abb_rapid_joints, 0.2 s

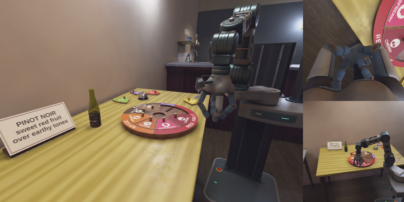R joints 54 -47 10 112 0 58 154, 498 -180 111, 0 -1 -100, -95 -32 0, 34, tips 0 -27 157, 26 0 158, 0 26 158, -27 0 157. Torso joints 578. Base. Camera 1084 -96 342, -80 -52 -31, -54 84 0
MoveAbsJ [54.2,-46.9,9.8,111.8,0.5,58.1,153.5], vmax, fine, tool0;
g_MoveTo 34.2;
Set_thumb [0.0,-27.0,157.3];
Set_index [26.5,0.0,157.5];
Set_middle [0.0,26.2,157.8];
Set_ring [-26.9,0.0,157.2];
Set_torso [578.2];
Set_base [0.0,0.0,0.0];

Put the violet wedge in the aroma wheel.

MoveAbsJ [54.4,-46.8,9.9,111.8,0.4,58.1,153.4], vmax, fine, tool0;
g_MoveTo 34.5;
Set_thumb [0.0,-27.6,157.3];
Set_index [26.8,0.0,157.5];
Set_middle [0.0,26.3,157.7];
Set_base [6.0,-0.2,-3.6];
